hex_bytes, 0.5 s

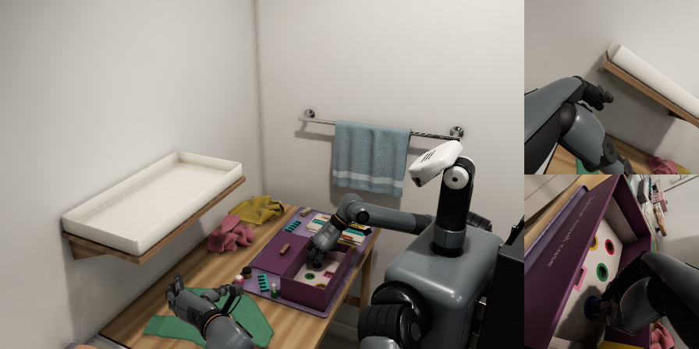R 152 919 1232, -29 90 32, -69 3 -72, 6, tips 18 34 124, 25 59 125, 6 56 125, -13 42 58. L -166 663 799, 9 28 95, 99 10 -12, 96, tips 17 13 122, 29 -106 123, 6 -107 125, -18 -107 121. Base. Camera 974, -2 43 90, 100 4 0

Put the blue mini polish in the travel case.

80C7F581A7C280F81BFFF80080080080080080080080C802800800800800800800800800800000800800800800800800800800800800800800800800800
